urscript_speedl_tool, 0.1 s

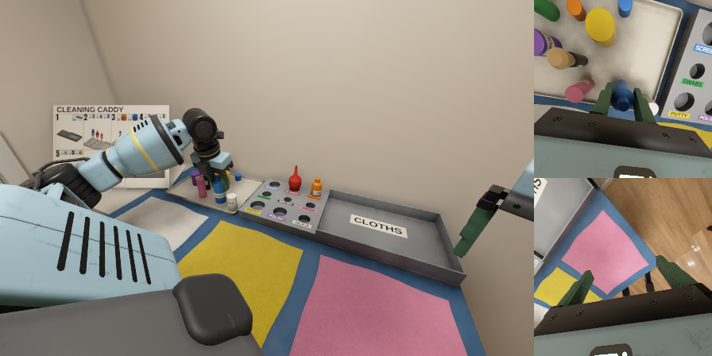R 284 203 131, 0 100 0, 57 0 -82, 110. L -149 344 553, 10 98 20, 90 0 -44, 35. Base. Head 55 30. Camera 407, 0 50 87, 100 0 0

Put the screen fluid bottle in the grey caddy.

speedl(in_tool([0.000, 0.000, 0.000, 0.00, 0.00, 0.00]), a=5) # right
rq_move(0) # right
speedl(in_tool([0.015, 0.000, -0.068, 0.00, 0.00, 0.00]), a=5) # left
rq_move(183) # left
set_base([0.000, 0.000, 0.00])
set_head([0.00, 0.00])
